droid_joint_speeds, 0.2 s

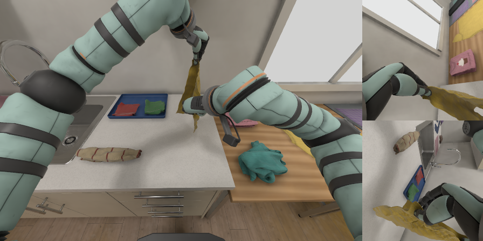R joints 80 45 -40 131 89 -111 38, 457 -48 1121, 64 -21 -74, 30 95 -1, 1, tips 14 35 103, 18 47 104, 3 49 104. L joints 105 31 -46 76 93 -92 43, 584 -53 1236, 31 -1 -95, -65 73 -22, 0, tips 13 -36 106, 14 -44 106, 3 -37 104. Torso joints 235. Base. Head 0 35. Camera 153 -1 1365, 73 0 -68, 0 -100 0

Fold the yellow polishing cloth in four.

[-0.13, 0.21, 0.33, 0.07, 0.47, 0.29, -0.36, 0.99, 0.000, 0.000, 0.000, 0.000, 0.000, 0.000, 0.000, 0.000, 0.000, -0.05, -0.10, 0.14, -0.22, 0.34, 0.02, -0.88, 1.00, 0.000, 0.000, 0.000, 0.000, 0.000, 0.000, 0.000, 0.000, 0.000, 0.000, 0.000, 0.000, 0.00, 0.00, 0.00]
